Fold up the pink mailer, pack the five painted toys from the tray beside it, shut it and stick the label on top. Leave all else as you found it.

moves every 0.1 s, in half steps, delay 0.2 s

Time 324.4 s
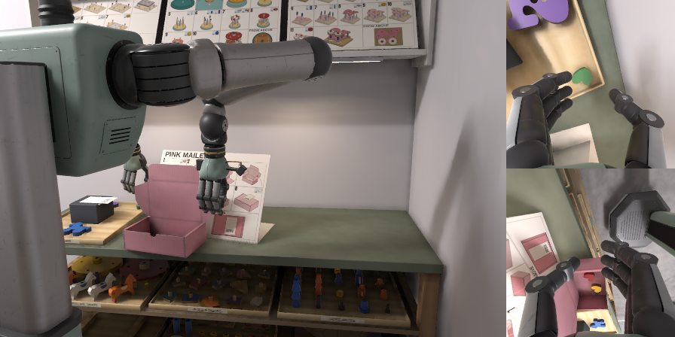C514 R470595525499600508461507408030t500475645i523523647m500523647r477523647e530497487 L382614649504599515559486579054t500536645i523465646m500465647r477465646e351539567

L496558490e522512493
L496550494e512528488
L498534496e510524490
L498514496e506514494
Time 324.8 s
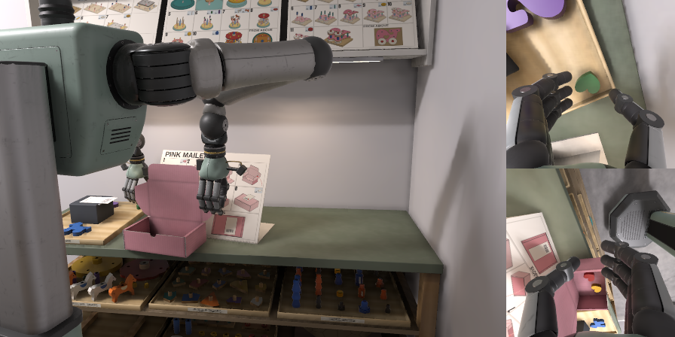C514 R470595525499600508461507408030t500475645i523523647m500523647r477523647e530497487 L382625648501600506563494578054t500536645i523465646m500465647r477465646e356538567

hold
Lt500502501
hold
L494506492t500499501i500502500m500502500r500502500
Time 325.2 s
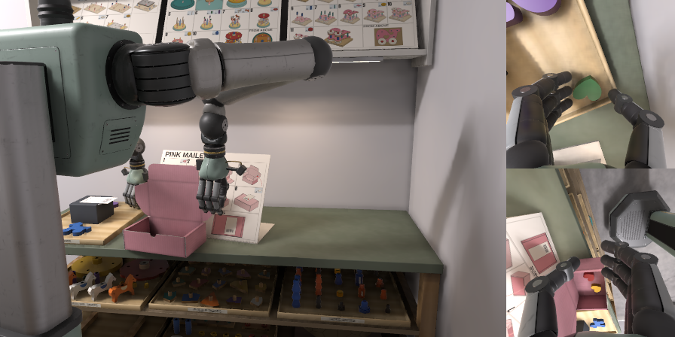C514 R470595524499600508461507408030t500475645i523523647m500523647r477523647e530497487 L383628649502600508563493578052t500535644i523465646m500465647r477465646e357540566

L494506490t500496500i500505500m500506500r500505500
L492506488t500492500i500509500m500509500r500509500
Lt500489500i500511500m500511500r500511500
Lt500488500i500511500m500507500r500510500
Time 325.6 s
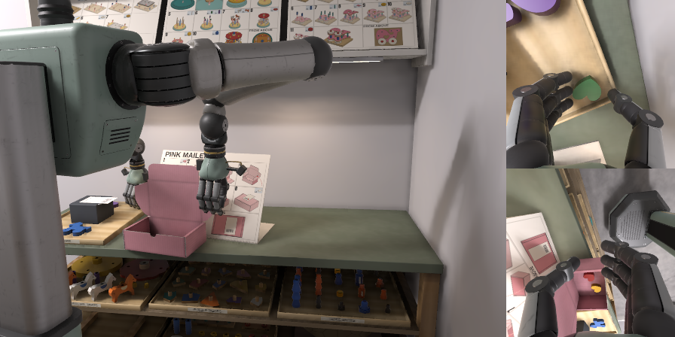C514 R470595524499600508461507408030t500475645i523523647m500523647r477523647e530497487 L383628649502600508563492578049t500535645i523468646m500468647r477468647e356540566

Lt500489500i500504500m500505500r500505500
Lt500495500i500504500m500504500r500504500
Lt500496499m500504499r500503499
hold
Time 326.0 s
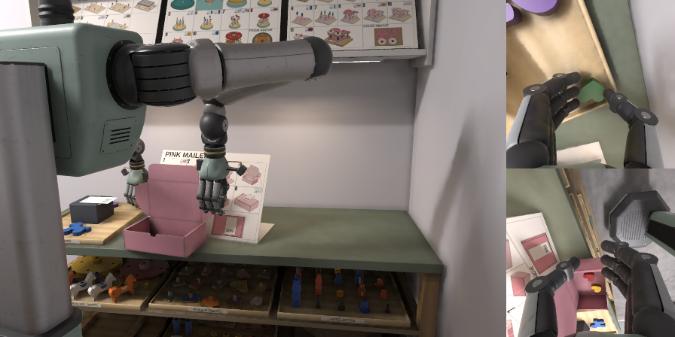C514 R470595524499600508461507408030t500475645i523523647m500523647r477523647e530497487 L382628649502600508563493578033t500527645i523479646m500476647r477478647e356541566

hold
Lt500495499
Lr500502500
hold
L494500490
L496490490
L496472492
L500438492504500498500t500494498i500502499m500504499r500503499
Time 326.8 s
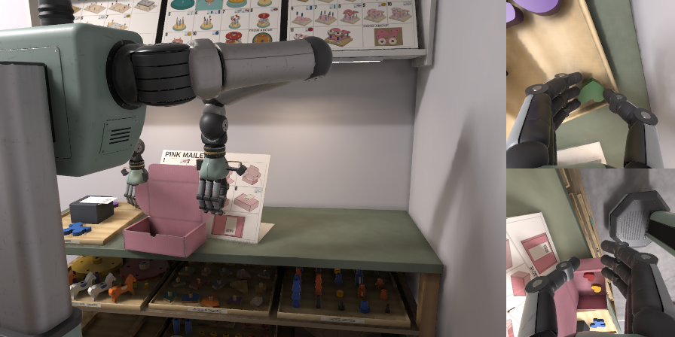C514 R470595525499600508461507408030t500475645i523523647m500523647r477523647e530497487 L382628648501600508563493578032t500527645i523480646m500477647r477478647e355541566

L502410492512500496500t500495498i500503499m500504499r500504499
L500398490520500495500t500495498i500503499r500504499e473542479
L498408490524500495500t500501502i500499501m500499501r500499501
L498446492516500496500t500496500i500502500m500502500r500502500
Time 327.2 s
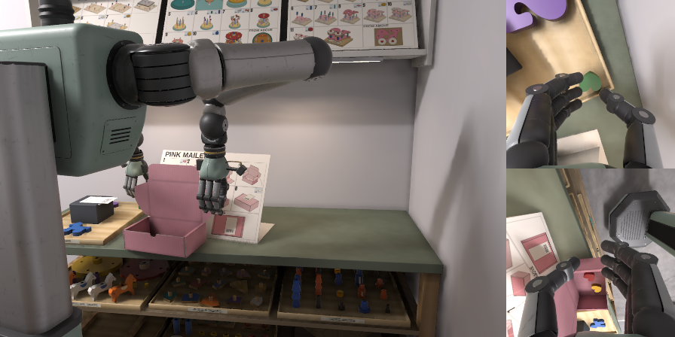C514 R470595525499600508461507408030t500475645i523523647m500523647r477523647e530497487 L382613648503599514562487577021t500520643i523482646m500482645r477482646e349547563

Lt500503502i500498501m500498501r500497501
Lt500502501
hold
hold
